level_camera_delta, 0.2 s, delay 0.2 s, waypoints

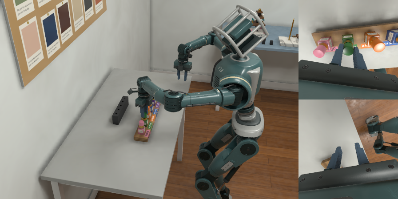R 216 1074 1949, 1 100 0, 91 0 -42, 35. L -32 1102 1576, 0 100 0, 54 0 84, 26. Base. Camera 1208, 0 54 84, 100 0 0

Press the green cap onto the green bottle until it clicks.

R501500500499501500501 L500516500501500500474 B500500500
